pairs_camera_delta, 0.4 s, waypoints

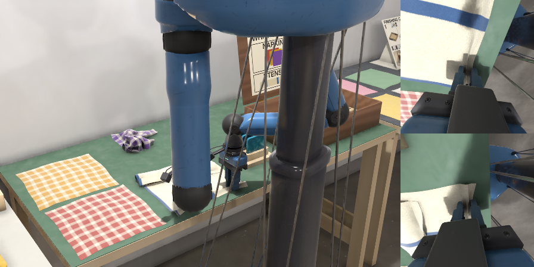R 110 175 1671, 1 91 42, 59 33 -74, 19. L -42 223 1572, 1 91 43, 59 34 -73, 18. Base. Camera 1678, -1 -91 -42

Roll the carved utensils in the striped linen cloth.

R: position x=-4 y=-2 z=+5 grip=-10 | L: position x=-3 y=-1 z=+4 grip=-10 | base forward=+0 left=+0 turn_left=+0.0
